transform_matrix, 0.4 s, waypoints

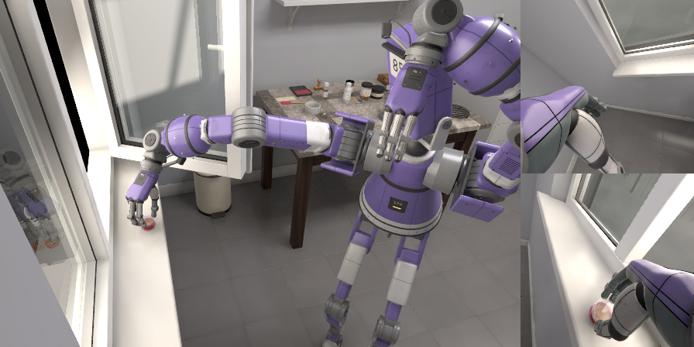R 469 -637 1015, 13 11 -99, 99 -1 13, 35, tips 15 23 124, 23 72 125, 6 74 125, -10 43 56. L 350 -44 1411, -15 -1 -99, -99 0 15, 96, tips 15 12 123, 21 -106 124, 4 -106 125, -13 -107 122. Camera 1041 20 1783, -72 -36 -59, -47 88 2
right matrix: -0.005 0.992 0.128 0.469 0.994 -0.009 0.110 -0.637 0.110 0.128 -0.986 1.015; gripper: 0.035; thumb: 0.015 0.023 0.124; index: 0.023 0.072 0.125; middle: 0.006 0.074 0.125; ring: -0.010 0.043 0.056
left matrix: 0.002 -0.989 -0.148 0.350 -1.000 -0.002 -0.005 -0.044 0.005 0.148 -0.989 1.411; gripper: 0.096; thumb: 0.015 0.012 0.123; index: 0.021 -0.106 0.124; middle: 0.004 -0.106 0.125; ring: -0.013 -0.107 0.122

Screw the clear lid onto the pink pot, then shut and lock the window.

right matrix: 0.001 1.000 0.023 0.472 1.000 -0.001 0.014 -0.635 0.014 0.023 -1.000 1.013; gripper: 0.020; thumb: 0.016 0.038 0.121; index: 0.023 0.066 0.124; middle: 0.006 0.065 0.123
left matrix: 0.003 -0.989 -0.148 0.350 -1.000 -0.002 -0.006 -0.044 0.005 0.148 -0.989 1.411
